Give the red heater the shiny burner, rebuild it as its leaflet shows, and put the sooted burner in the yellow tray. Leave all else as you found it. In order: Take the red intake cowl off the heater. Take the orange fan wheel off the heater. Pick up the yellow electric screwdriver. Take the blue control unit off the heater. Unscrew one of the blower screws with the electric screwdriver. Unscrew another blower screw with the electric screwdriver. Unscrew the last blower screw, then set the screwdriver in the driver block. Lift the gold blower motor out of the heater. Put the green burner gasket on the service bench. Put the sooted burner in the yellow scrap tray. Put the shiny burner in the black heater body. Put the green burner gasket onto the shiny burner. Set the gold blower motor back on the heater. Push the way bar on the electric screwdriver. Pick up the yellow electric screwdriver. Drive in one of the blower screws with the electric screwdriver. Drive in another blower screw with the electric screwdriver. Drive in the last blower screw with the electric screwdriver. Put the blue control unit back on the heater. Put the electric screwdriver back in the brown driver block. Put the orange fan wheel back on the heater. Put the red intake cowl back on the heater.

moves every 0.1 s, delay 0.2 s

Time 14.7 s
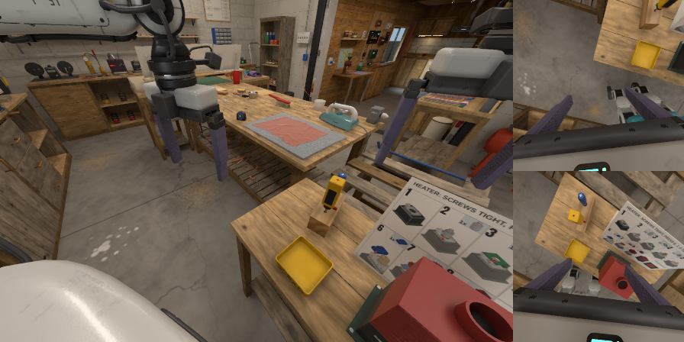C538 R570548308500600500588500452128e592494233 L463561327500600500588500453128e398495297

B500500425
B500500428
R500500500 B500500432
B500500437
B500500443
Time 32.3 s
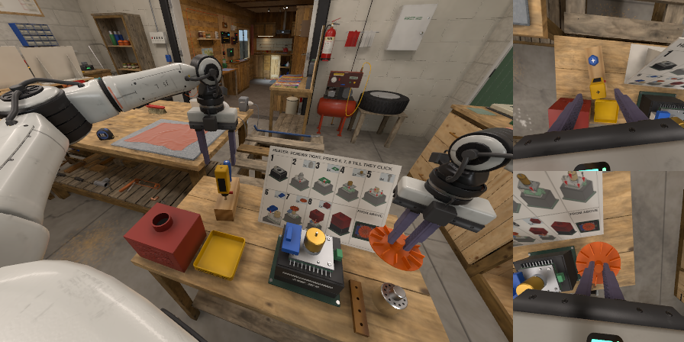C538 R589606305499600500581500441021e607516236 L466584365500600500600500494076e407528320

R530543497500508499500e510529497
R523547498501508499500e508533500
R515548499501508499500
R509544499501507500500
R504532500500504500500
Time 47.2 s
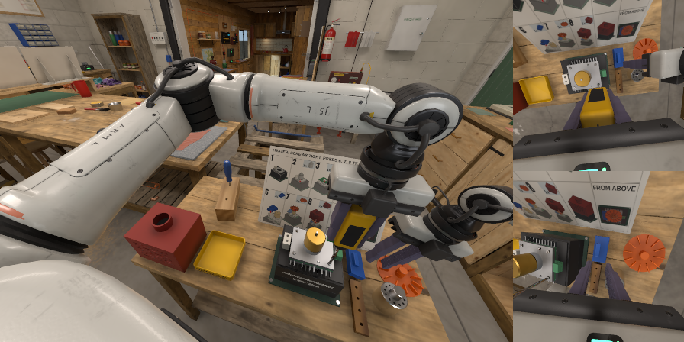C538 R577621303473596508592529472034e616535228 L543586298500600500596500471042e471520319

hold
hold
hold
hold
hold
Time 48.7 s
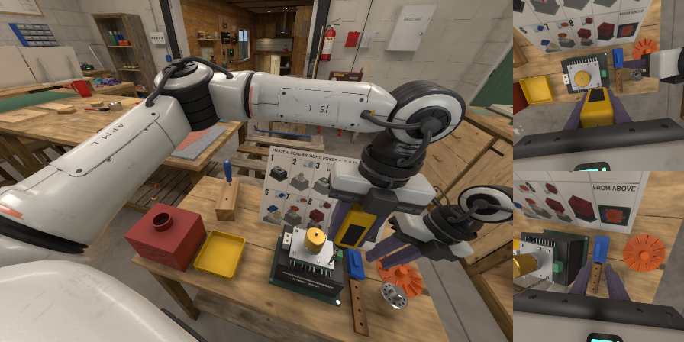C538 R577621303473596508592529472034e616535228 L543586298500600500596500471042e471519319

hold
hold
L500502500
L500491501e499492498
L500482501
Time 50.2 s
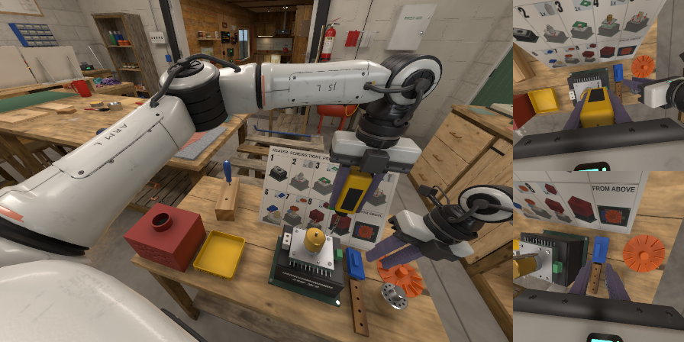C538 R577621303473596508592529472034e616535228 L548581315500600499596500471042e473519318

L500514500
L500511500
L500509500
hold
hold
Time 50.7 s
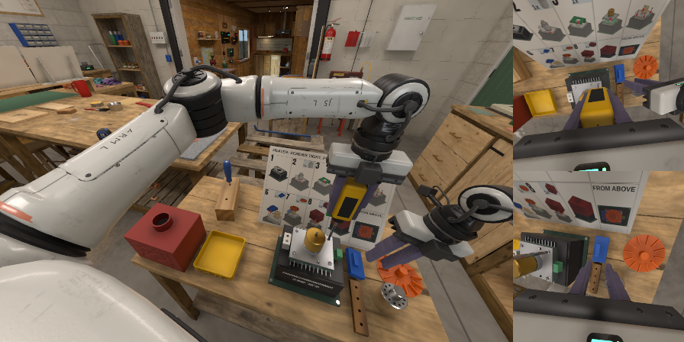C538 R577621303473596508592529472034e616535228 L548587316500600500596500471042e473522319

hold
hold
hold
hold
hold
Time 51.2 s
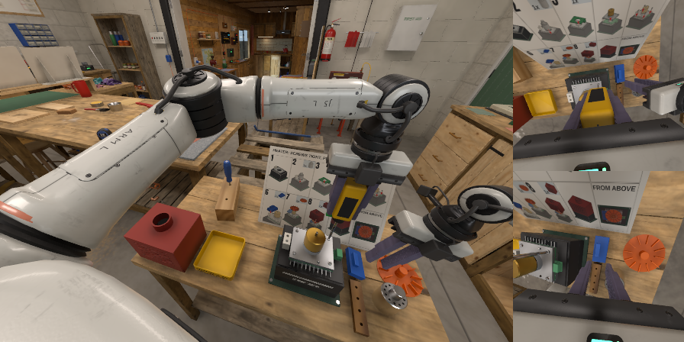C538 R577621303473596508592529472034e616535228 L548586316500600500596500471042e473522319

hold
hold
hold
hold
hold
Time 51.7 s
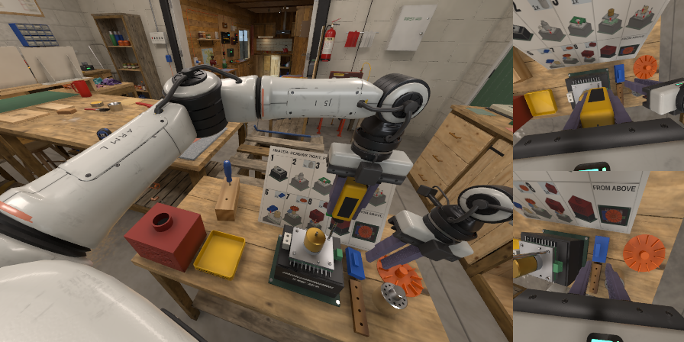C538 R577621303473596508592529472034e616535228 L548586316500600500596500471042e473522319

hold
hold
hold
hold
hold
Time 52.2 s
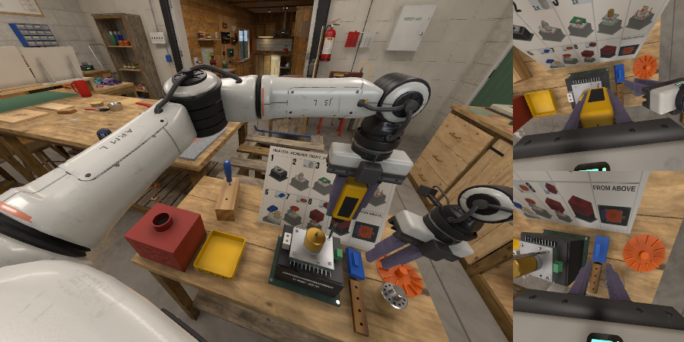C538 R577621303473596508592529472034e616535228 L548586316500600500596500471042e473522319

hold
hold
hold
hold
hold
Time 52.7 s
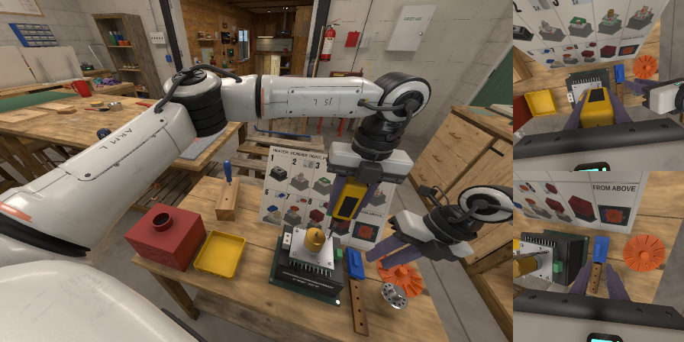C538 R577621303473596508592529472034e616535228 L548586316500600500596500471042e473522319

hold
hold
hold
hold
hold
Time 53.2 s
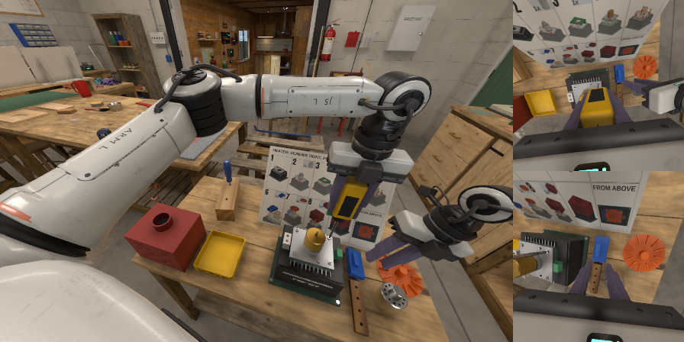C538 R577621303473596508592529472034e616535228 L548586316500600500596500471042e473522319

L500501500
L500490500
L500482500
L497479501
L480486509
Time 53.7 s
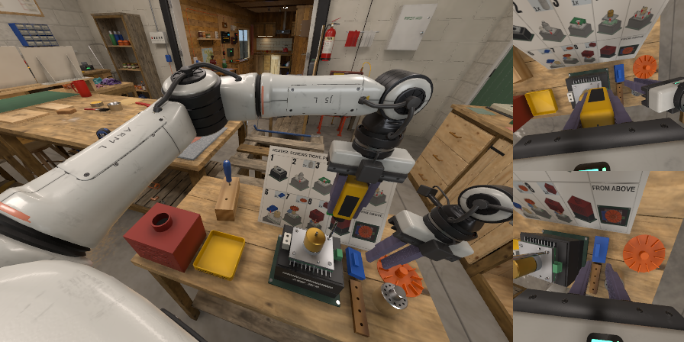C538 R577621302473596508592529472034e616535228 L548584315500600500596500471042e472521318

L462494518e463494513
L452499517
L452501510
L470504503
L490507500
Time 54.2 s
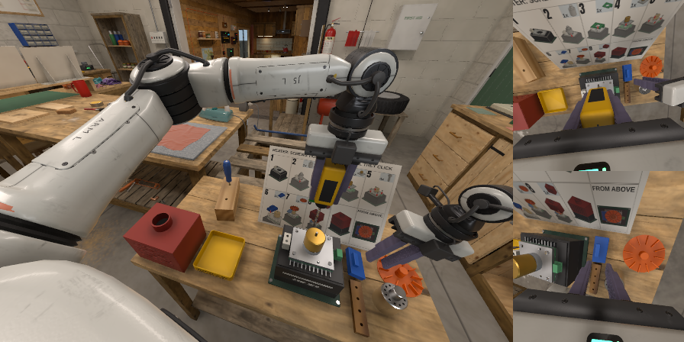C538 R577620303472596508592529472034e616535228 L534579321501600500596499471042e458518322

L500511499
L501513500
L500515500
L500514500
L500510500
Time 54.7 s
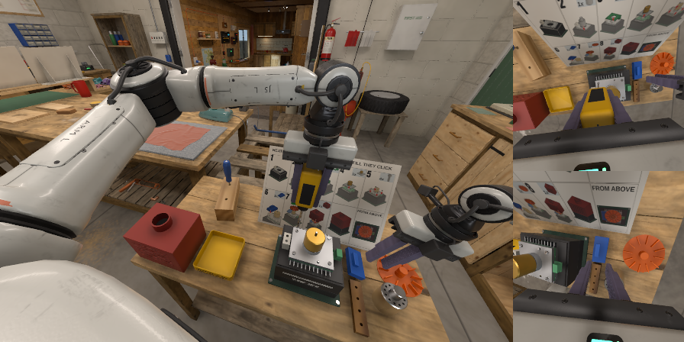C538 R577621303472596508592529472034e616535228 L526583322500600500596500471042e451521325

L500509500
L500510500
hold
hold
hold
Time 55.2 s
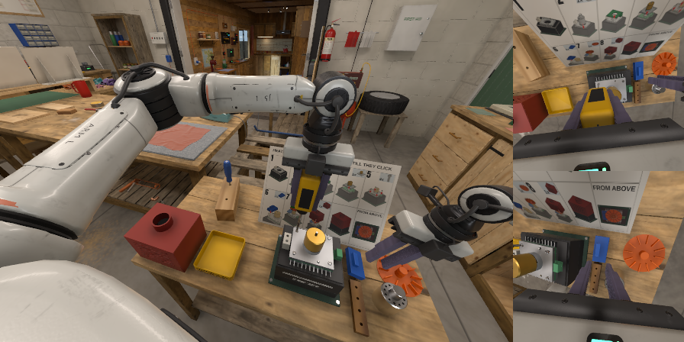C538 R577621303473596508592529472034e616535228 L526586322500600500596500471042e451522326

hold
hold
hold
hold
hold
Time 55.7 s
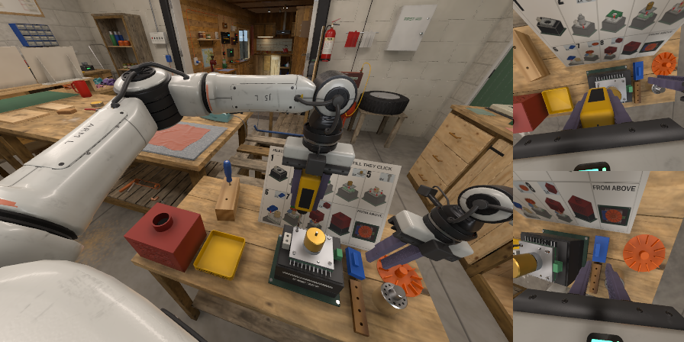C538 R577621303473596508592529472034e616535228 L526586322500600500596500471042e451522326

hold
hold
hold
hold
hold
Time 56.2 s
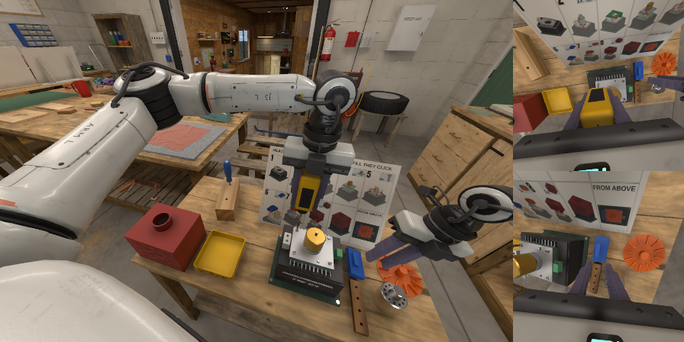C538 R577621303473596508592529472034e616535228 L526586322500600500596500471042e451522326

hold
hold
hold
hold
hold
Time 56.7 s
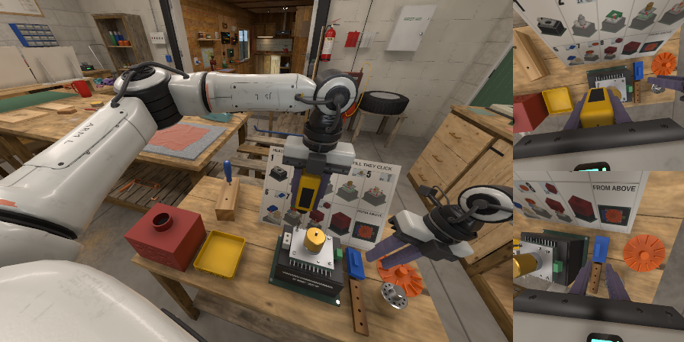C538 R577621303473596509592529472034e616535228 L526586322500600500596500471042e452522326

hold
hold
hold
hold
hold
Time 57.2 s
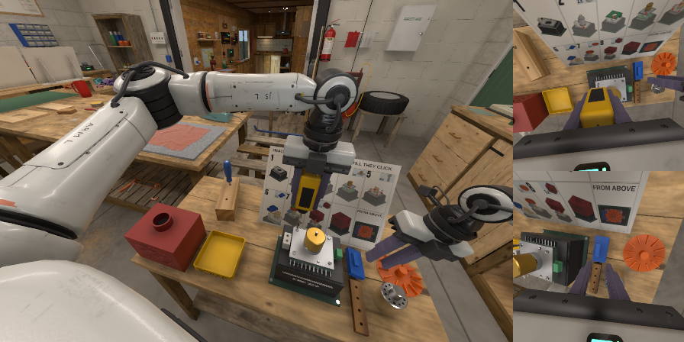C538 R577621303473596509592529472034e616535228 L526585322500600500596500471042e452522326

L500501501
R500499501500500500540 L500490501
R499488501500500499540 L500480501
R497476500499500497540 L498475500
R490467500498500495540e493476507 L492481505500499500500
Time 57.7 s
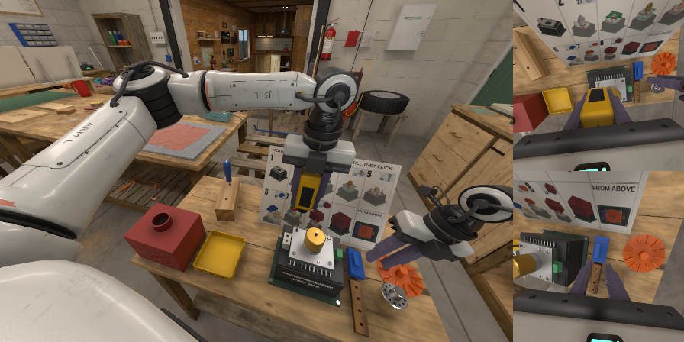C538 R577620302473596508592529472034e616535227 L526584322500600500596500471042e451521325

R482463503498500494526e489472512 L484489512500498500500
R473464506498500494500e485475517 L473497520500497500500
R465469506498500494500e480476522 L465504525500496500500
R460477507497500493500 L461510528500496501500
R458482508497500493500 L460512529500496501500e465508500
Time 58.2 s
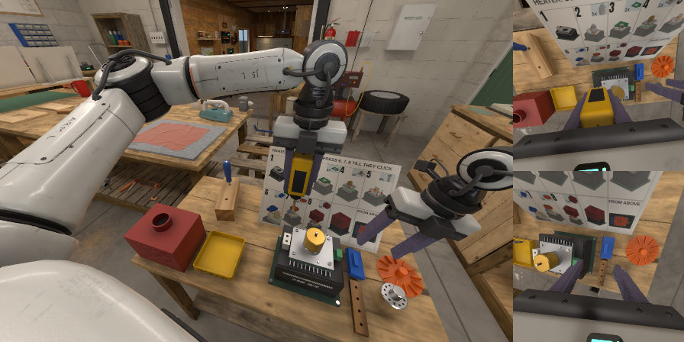C538 R567602304482598506594519471077e609521235 L517577329500600500597500475042e440519325

R456485508498500494500 L460513529500496500500e464508498
R456488508499500494500 L460513528500495500500e467509497
R459493507499499495500 L460513528500495501500e470511496
R464499506498499495500 L460513529501496501500e471508494
R476505505499500496500 L461513529501496500500
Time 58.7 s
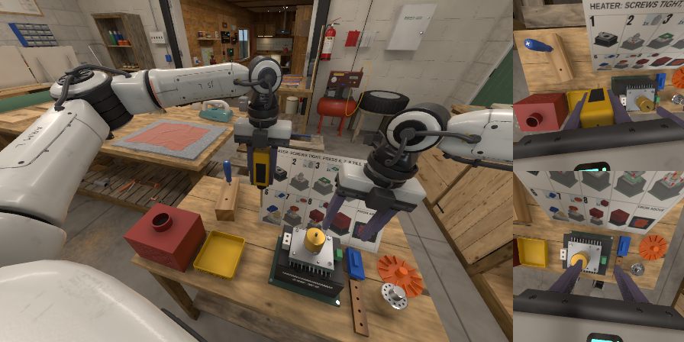C538 R544593309495600502595505471077e591512250 L495584344500600499599500483042e422525324

R487510502 L461512529500496500500
R496508500500500500500 L461513528500495500500
R500503500 L463512527501495501500
L470509521501497501500
L478506515500498500500
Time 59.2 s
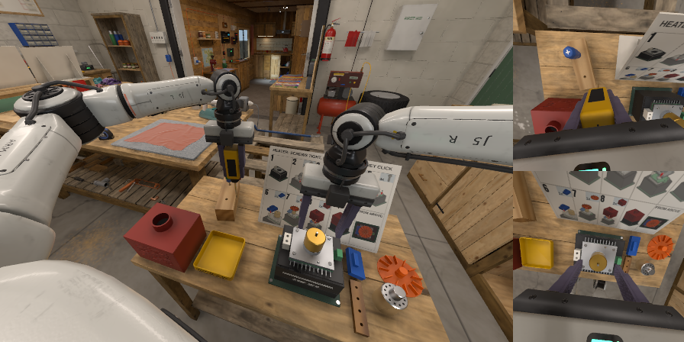C538 R535595310500600500596500471077e584513255 L476591359500600499600499490042e411529321

L489503508
hold
hold
hold
hold
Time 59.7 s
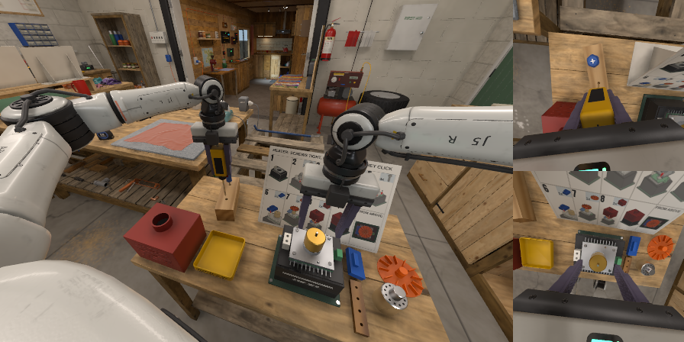C538 R535595310500600500596500471077e584513255 L466594366500600499600500494042e407531320

hold
R499500499
hold
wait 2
R500512499 L500505500
R500525499 L500511500
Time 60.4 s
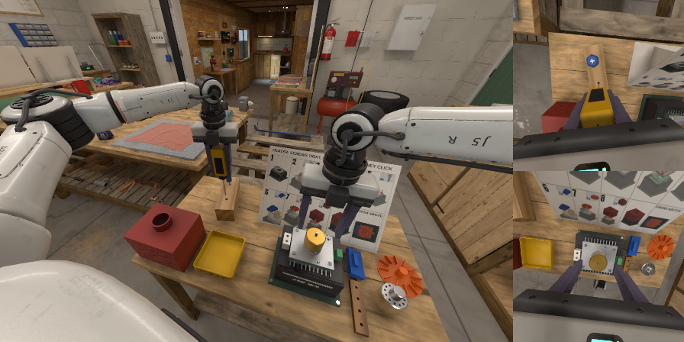C538 R534595310500600500596500471077e584513255 L466594366500600500600500494042e407531320

R499530500 L500514500
R499526500 L500514500
R500520499 L500518500
R500513499500500500460 L500522499
R500506500500500500460 L500525499
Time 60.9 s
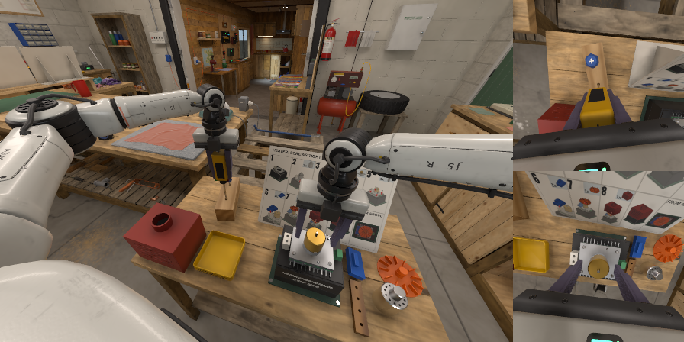C538 R534607310500600500596500471077e584518257 L466600366500600499600500494042e406533320

R500502500500500500460 L500525500e501506501
R500500500 L500520500e500503500
L500512500501500500500
R500500500500500500460 L500505500
R500500500500500500490
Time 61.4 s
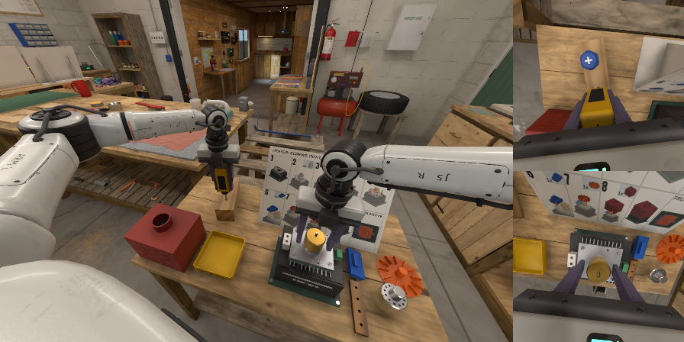C538 R534611310500600500596500471056e584520258 L466614366500600499600500494042e407537320

R500500500500500500490
R500500500500500500490
hold
R500498500
R500491500
R500483500
R500478500e498486496
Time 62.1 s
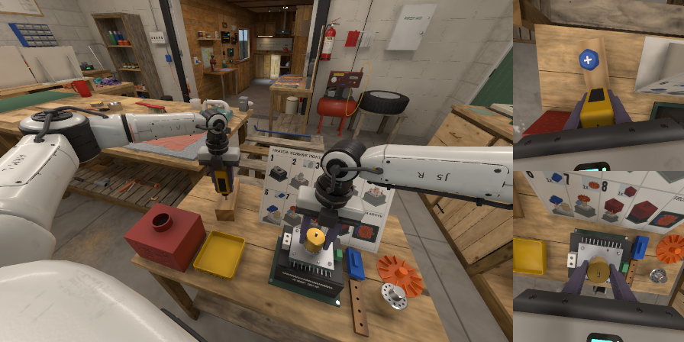C538 R534609310500600499596500471049e584520258 L466615366500600500600500494042e407538320

R500479500
R500487500
R500494500
hold
hold
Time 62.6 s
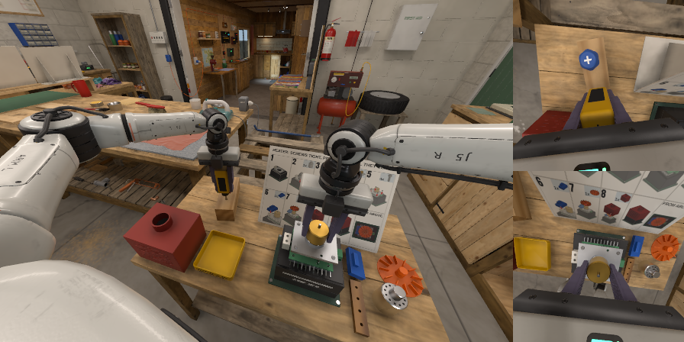C538 R534602310500600500596500471049e584515256 L466615366500600500600500494042e407538320

R513497500500503500500 L500500500500500500534
R527494501500506500500
R541491503501509500500
R548489503500510500500
R551488503500511499500 L500500499
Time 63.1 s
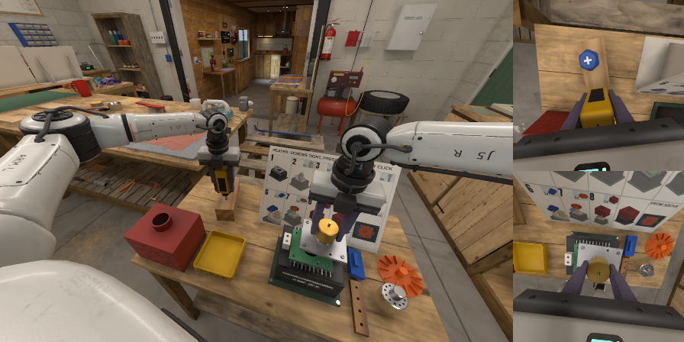C538 R542600310500600500594500465049e587515254 L466615366500600500600500494058e407538320

R552489504500511499500
R552489504500511499500e516498484
R552489503500512500500e514498485 L500498500
R552488504500511500500e512499487 L500488500
R552489504500511500500e510502490 L500474500
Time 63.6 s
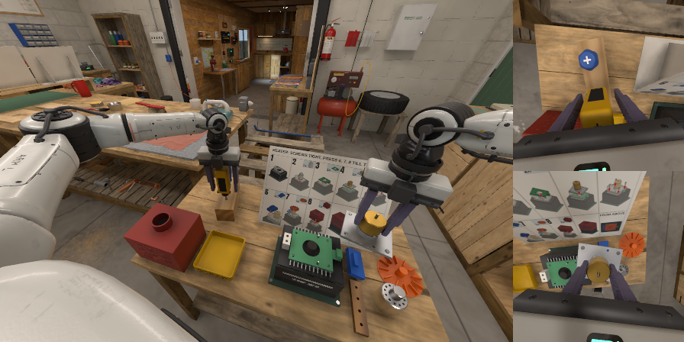C538 R573594313500600500583500444049e600515243 L466615366500600500600500494076e407538320

R551489503500511499500e507501492 L500461499
R549489503500511499500 L500453499
R539490503501509499500 L500451500
R528494502501506499500 L501454499499500500460
R515496501500503499500 L505464496500501500500
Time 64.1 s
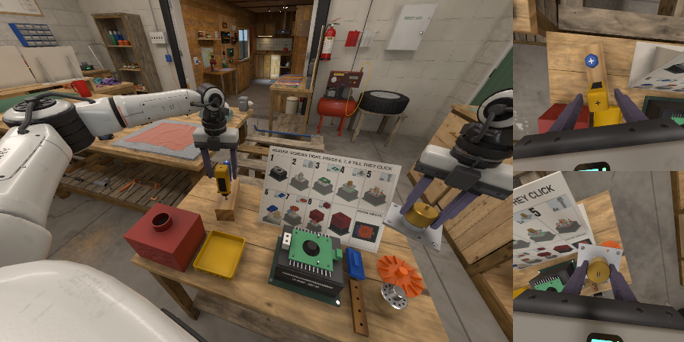C538 R598589314500600500571500430049e603516240 L466596366500600500600500494076e406533320

L511476492
L521487484500502501500
L531495477499503500500e515492505
L537504473499503500500e518494506
L540510471500503500500e520498507
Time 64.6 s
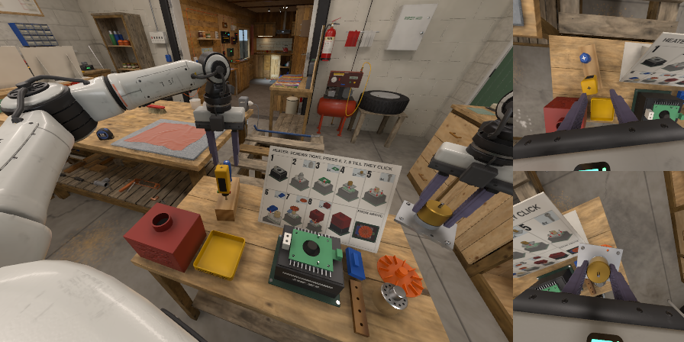C538 R604588315500600500568500427049e604517240 L475582359500600500600500491035e412526321

L541514471500503500500e523502508
L540515471500503499500e524500507
L539516471500503499500
L539516471500503499500
L540516471499503500500
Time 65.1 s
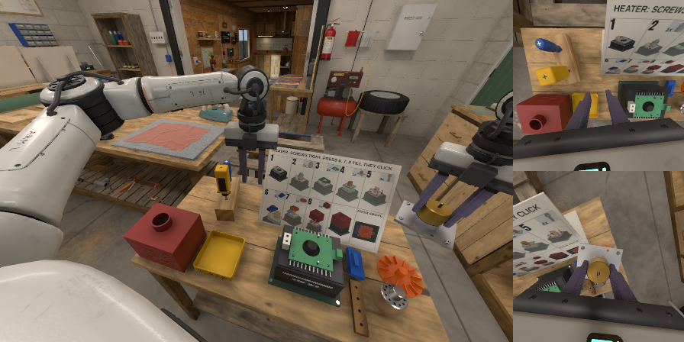C538 R604588315500600500568500427049e604516240 L495588345500600500599501486036e422525324

L540516472499503500500
L540516472500503499500
L539516471500503499500
L540515471500503499500
L540516472500503499500
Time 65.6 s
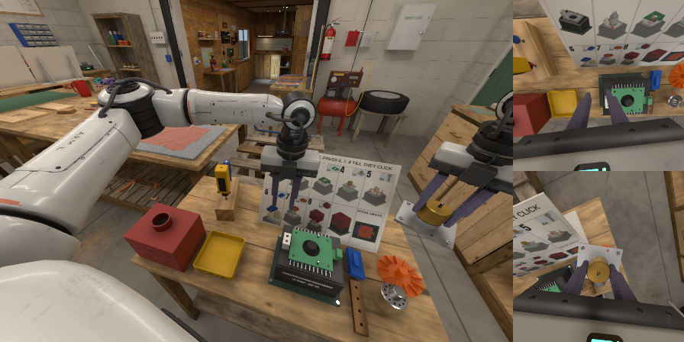C538 R604588315500600500568500427049e604516240 L519598328499600500598501479036e444528327

L540516472500503499500e541503493
L539516471500504499500e540505491
L539515472500504499500e539508489
L537515473500503499500
L530512478
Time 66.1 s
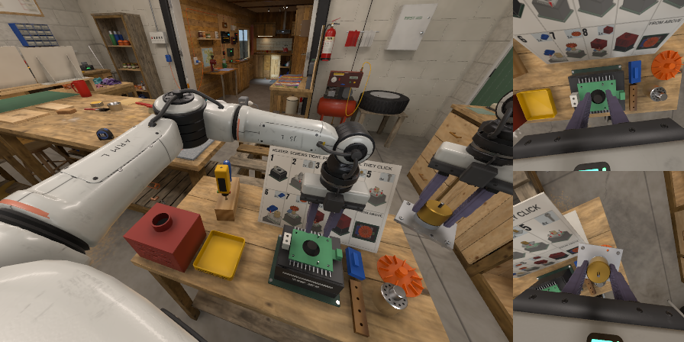C538 R604588315500600500568500427049e604517240 L539606313499600500596500474036e463531324

L522508484500501499500
L511504492500501500500
hold
L500500500
hold
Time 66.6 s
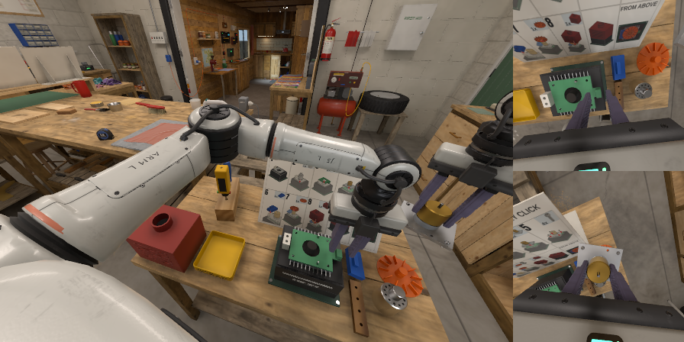C538 R604589315500600500568500427049e604517240 L551611305499600500596501471036e478535318

L500501500
L499507500
L499513500
L499514500
L500510500
L500505500
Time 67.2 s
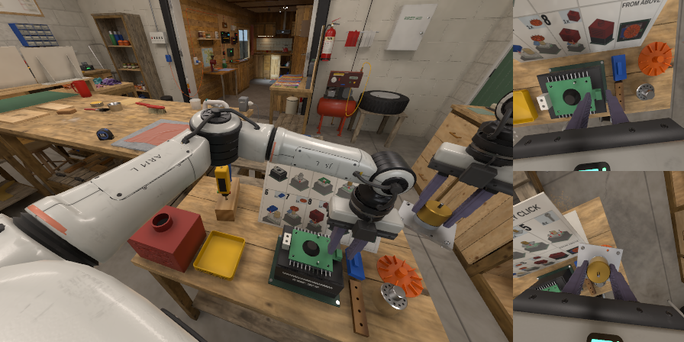C538 R604589315500600500568500427049e604517240 L551615305499600500596501471036e478536318

hold
hold
L500499500500500499464
hold
hold
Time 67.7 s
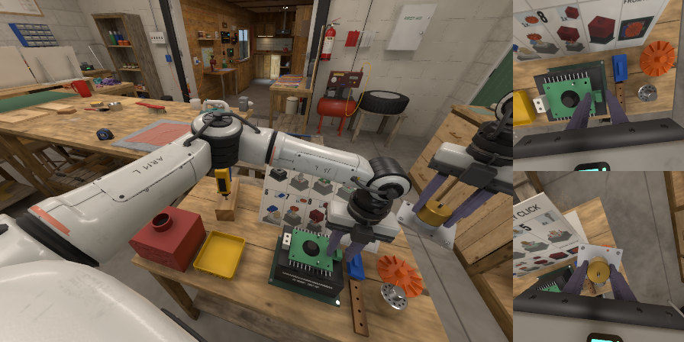C538 R604589315500600500568500427049e604517240 L551617305500600500596500471036e478538318

hold
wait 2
L500498500
L500487500
L499473500
L496462502500496501500
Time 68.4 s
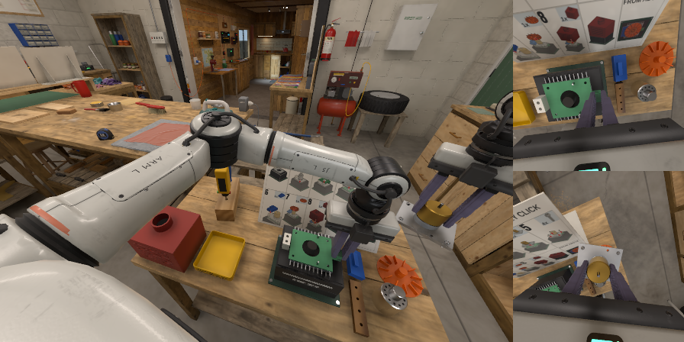C538 R604589315500600500568500427049e604517240 L551617305500600500596500471013e478538318

L493458504500492501500
L487459508500490500500
L480462513500490500500
L472466518500490500500
L466470522500489501500
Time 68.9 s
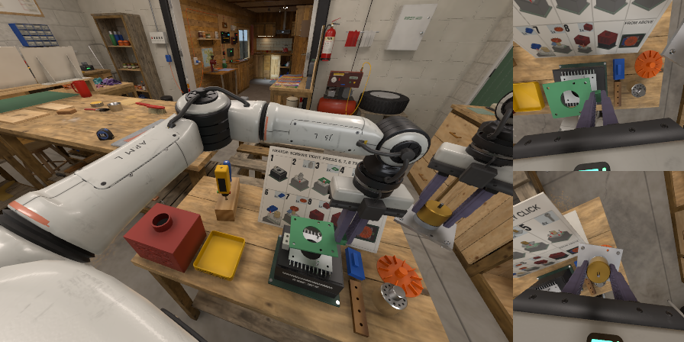C538 R604589315500600500568500427049e604517240 L548597307500600500598500481013e473528320

L462475525500488501500
L460479527500488501500e461488506
L458482528500489501500
L457485528499488501500
L456488529500488501500
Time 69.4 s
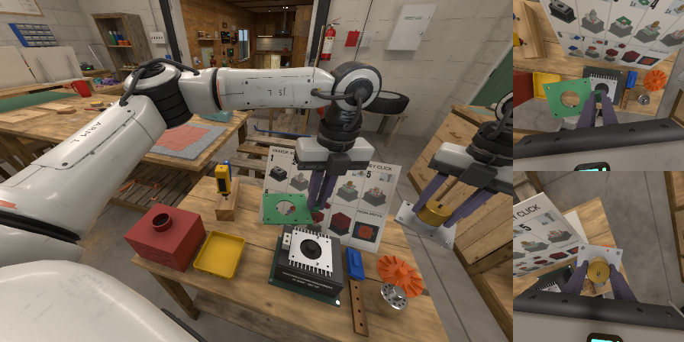C538 R604589315500600500568500427049e604517240 L529582319501600500600499502013e454520324

L456490530500488500500
L456492529500488500500
L456493529500489501500
L456494530500489501500e467500494
L456495530500488501500
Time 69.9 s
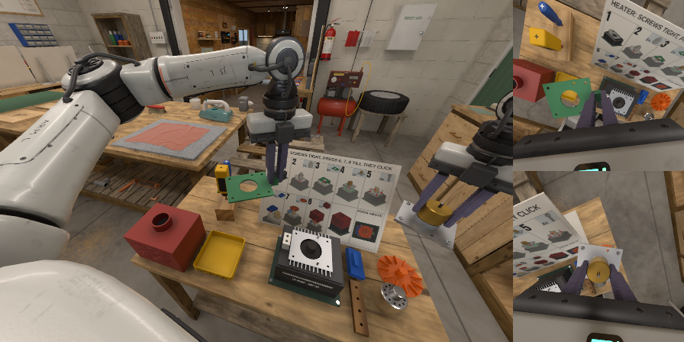C538 R604588315500600500568500427049e604517240 L506575336501600500597499525013e431520325

L455496529500488501500
L456498530501488501500
L456501530501488501500
L456504529500488500500
L456508529500488500500
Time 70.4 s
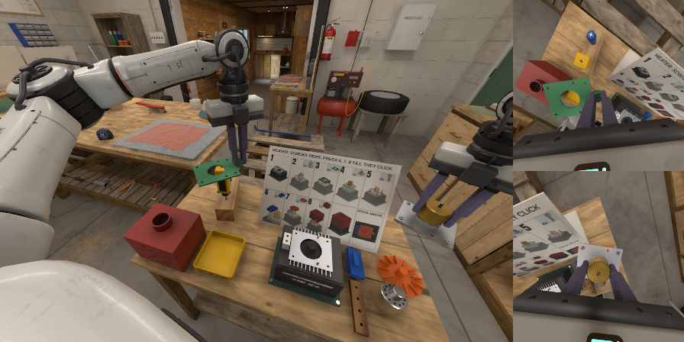C538 R604588315500600500568500427049e604517240 L481573352500600500589500546013e414522321

L457512528500489501500e483505493
L460516526500489501500
L463519525501489501500
L465526524501489500500
L467531523501489500500
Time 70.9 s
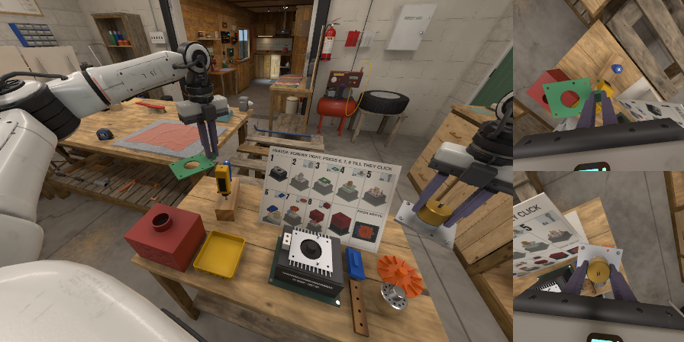C538 R604588315500600500568500427049e604517240 L458578368500600499577500564013e404526317

L470536519500489500500
L474538517501489501500
L478541514501489501500
L482544512500489500500
L485548510500488500500
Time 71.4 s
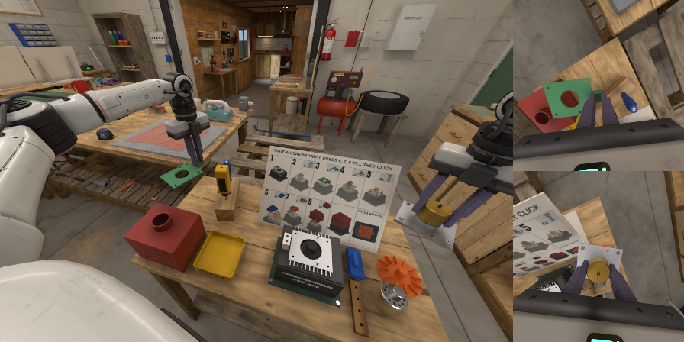C538 R604589315500600500568500427049e604517240 L440596379500600500562500579013e400533316

L488550508501488500500
L491551506501488500500e505513504
L494551504501488500500
L496548503501489500500
L498544501501491500500
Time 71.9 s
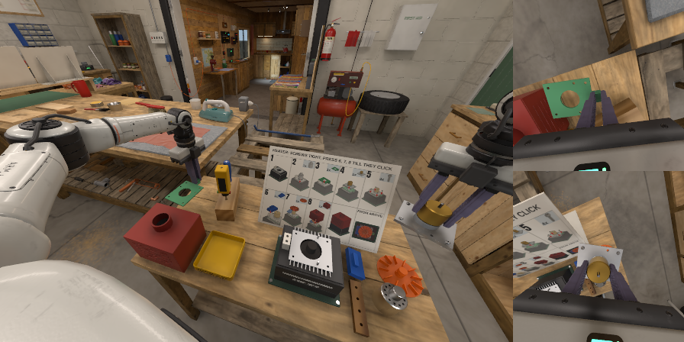C538 R604588315500600500568500427049e604517240 L433623384500600499542501591013e402541318

L499531501500494500500
L500518500
L501507500
L500502500
hold
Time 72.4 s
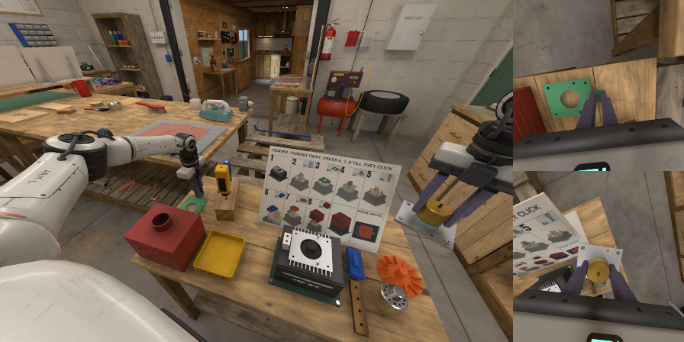C538 R604588315500600500568500427049e604517240 L431643385500600500529500596013e406549320

hold
L500500499500500500523
hold
hold
hold
hold
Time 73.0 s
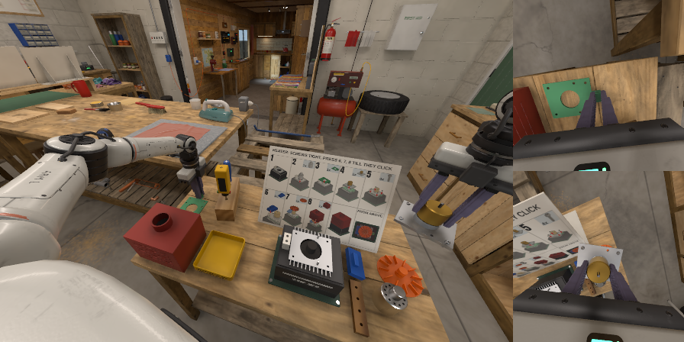C538 R604588315500600500568500427049e604517240 L432644385500600500529500596013e406549320

hold
L500493500500501500500
L500479500500502500500
L501466497500506500514
L502457492500511500500
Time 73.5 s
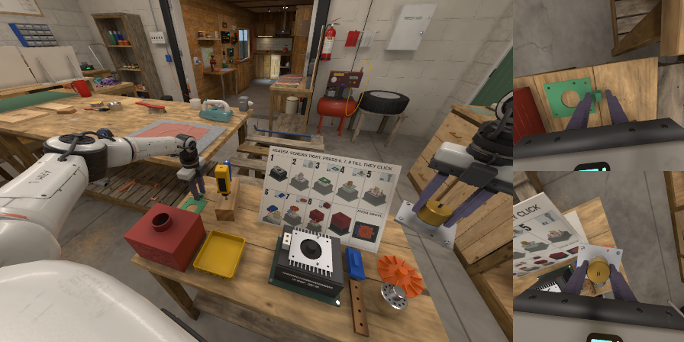C538 R604588315500600500568500427049e604517240 L432641385500600500530500595036e405547319

L505456486500513500500
L507460479500513500500
L510467471499513500500
L513473463499514500500
L516479456499514500500
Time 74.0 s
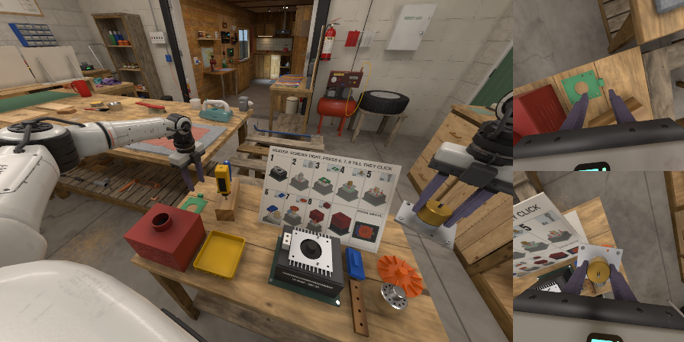C538 R604588315500600500568500427049e604517240 L434621379500600501547499588050e397540315

L517484452499515500500
L518490449499515500500
L519495448499515500500
L522498449498516500500
L527499451498516500500e500497499
